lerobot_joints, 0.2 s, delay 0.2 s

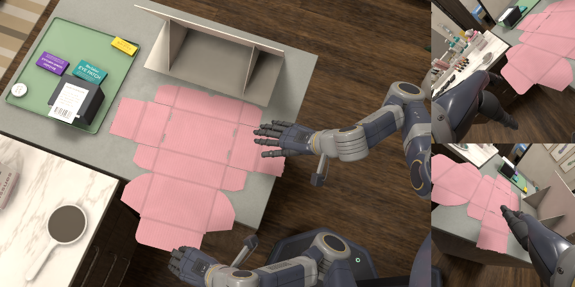R joints 62 57 -82 134 36 -98 55, 389 -179 1000, 0 0 -100, 100 0 0, 28, tips 61 101 76, 26 137 104, 5 151 105, -17 142 100, -39 120 89. L joints -55 48 67 121 -32 -98 -36, 456 186 999, 0 0 -100, -100 0 0, 96, tips 15 12 123, 21 -106 124, 4 -106 125, -13 -107 122, -28 -104 102. Torso joints 609. Base. Camera 389 234 2096, 16 -30 -94, -87 -49 0
{"right_j1.pos": 61.7, "right_j2.pos": 56.8, "right_j3.pos": -82.3, "right_j4.pos": 134.4, "right_j5.pos": 35.8, "right_j6.pos": -98.4, "right_j7.pos": 54.5, "right_grip.pos": 29, "right_thumb_x.pos": 60.7, "right_thumb_y.pos": 101.0, "right_thumb_z.pos": 75.7, "right_index_x.pos": 26.3, "right_index_y.pos": 137.4, "right_index_z.pos": 104.0, "right_middle_x.pos": 4.6, "right_middle_y.pos": 150.7, "right_middle_z.pos": 104.7, "right_ring_x.pos": -17.2, "right_ring_y.pos": 142.2, "right_ring_z.pos": 100.5, "right_little_x.pos": -38.8, "right_little_y.pos": 120.0, "right_little_z.pos": 89.1, "left_j1.pos": -55.5, "left_j2.pos": 47.5, "left_j3.pos": 67.2, "left_j4.pos": 120.8, "left_j5.pos": -31.9, "left_j6.pos": -97.6, "left_j7.pos": -35.5, "left_grip.pos": 100, "left_thumb_x.pos": 15.0, "left_thumb_y.pos": 12.0, "left_thumb_z.pos": 123.1, "left_index_x.pos": 21.1, "left_index_y.pos": -105.7, "left_index_z.pos": 124.2, "left_middle_x.pos": 4.0, "left_middle_y.pos": -106.2, "left_middle_z.pos": 125.3, "left_ring_x.pos": -12.5, "left_ring_y.pos": -106.9, "left_ring_z.pos": 121.5, "left_little_x.pos": -28.2, "left_little_y.pos": -104.4, "left_little_z.pos": 102.2, "t1.pos": 609.2, "forward.pos": 0.0, "left.pos": 0.0, "turn_left.pos": 0.0}

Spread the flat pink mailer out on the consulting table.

{"right_j1.pos": 61.8, "right_j2.pos": 56.8, "right_j3.pos": -82.4, "right_j4.pos": 134.4, "right_j5.pos": 35.8, "right_j6.pos": -98.4, "right_j7.pos": 54.5, "right_grip.pos": 0, "right_thumb_x.pos": 37.3, "right_thumb_y.pos": 80.4, "right_thumb_z.pos": 94.6, "right_index_x.pos": 29.0, "right_index_y.pos": 114.6, "right_index_z.pos": 119.6, "right_middle_x.pos": 5.4, "right_middle_y.pos": 39.5, "right_middle_z.pos": 71.8, "right_ring_x.pos": -10.3, "right_ring_y.pos": 35.4, "right_ring_z.pos": 76.0, "right_little_x.pos": -24.2, "right_little_y.pos": 38.8, "right_little_z.pos": 82.2, "left_j1.pos": -55.5, "left_j2.pos": 47.5, "left_j3.pos": 67.2, "left_j4.pos": 120.8, "left_j5.pos": -31.9, "left_j6.pos": -97.5, "left_j7.pos": -35.5, "left_grip.pos": 100, "left_thumb_x.pos": 15.0, "left_thumb_y.pos": 12.0, "left_thumb_z.pos": 123.1, "left_index_x.pos": 21.1, "left_index_y.pos": -105.7, "left_index_z.pos": 124.2, "left_middle_x.pos": 4.0, "left_middle_y.pos": -106.2, "left_middle_z.pos": 125.3, "left_ring_x.pos": -12.6, "left_ring_y.pos": -106.9, "left_ring_z.pos": 121.5, "left_little_x.pos": -28.2, "left_little_y.pos": -104.4, "left_little_z.pos": 102.2, "t1.pos": 609.2, "forward.pos": 0.0, "left.pos": -0.3, "turn_left.pos": 0.0}
